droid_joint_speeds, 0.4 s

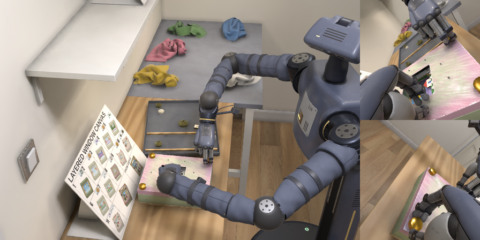R joints 70 46 -81 115 81 -54 -10, 443 -63 85, 1 0 -100, 24 97 0, 18, tips 15 30 124, 24 63 125, 6 63 124, -10 41 57, -22 41 51. L joints 69 32 -73 69 120 -66 -73, 578 72 86, -2 -26 -96, 9 96 -26, 3, tips 15 -38 124, 24 -56 125, 6 -56 125, -10 -40 67, -22 -39 60. Torso joints 659. Base. Camera 624 1170 1165, -5 -81 -59, -100 7 -2

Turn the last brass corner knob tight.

[-0.09, -0.04, -0.01, 0.43, -1.28, -0.45, 2.09, 0.97, -0.002, 0.001, -0.001, 0.000, 0.000, 0.000, 0.000, 0.000, 0.000, 0.001, 0.004, -0.002, 0.000, 0.000, 0.000, 0.00, 0.00, 0.00, 0.01, 0.00, 0.00, 0.01, 0.77, 0.000, 0.000, 0.000, 0.000, 0.000, 0.000, 0.000, 0.000, 0.000, 0.000, 0.000, 0.000, 0.000, 0.000, 0.000, -0.001, 0.000, 0.000, 0.000]
